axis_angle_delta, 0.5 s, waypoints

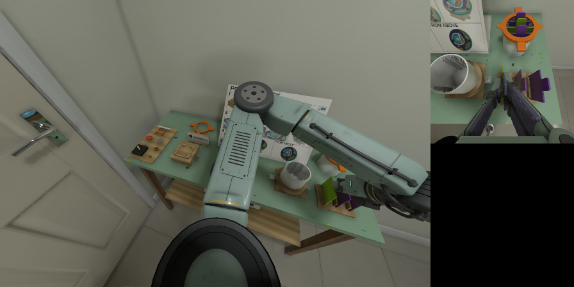R 467 -413 111, 52 -17 -84, -31 -95 0, 2. Base. Camera 235 1 561, 68 1 -74, 1 -100 0

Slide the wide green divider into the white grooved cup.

position: 0.3 1.3 9.7; rotation: -0.67 0.51 -0.54 0.1; gripper: 0.0
base: 0.0 0.0 0.0
